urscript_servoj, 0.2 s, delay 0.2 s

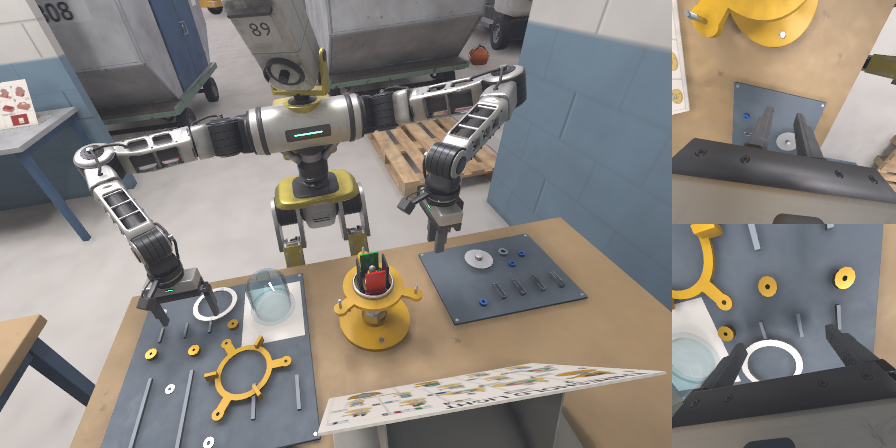R joints 107 75 -124 112 -95 67 -143, 395 -358 51, 9 1 -100, 1 -100 -1, 110. L joints 117 55 -118 113 -78 79 -36, 405 240 152, 0 0 -100, -100 0 0, 30. Torso joints 369. Base. Camera 928 -24 676, -78 6 -63, 16 98 -10
servoj([1.8621, 1.3028, -2.1691, 1.9465, -1.6611, 1.1682, -2.5020]) # right
rq_move(0) # right
servoj([2.0410, 0.9599, -2.0599, 1.9753, -1.3650, 1.3827, -0.6356]) # left
rq_move(186) # left
set_torso([0.369])
set_base([0.000, 0.000, 0.0000])

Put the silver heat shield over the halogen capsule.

servoj([1.8632, 1.3026, -2.1687, 1.9472, -1.6613, 1.1704, -2.5011]) # right
servoj([2.0081, 1.2291, -2.1571, 2.0232, -1.5192, 1.3583, -0.8192]) # left
set_base([0.000, 0.000, -0.0002])
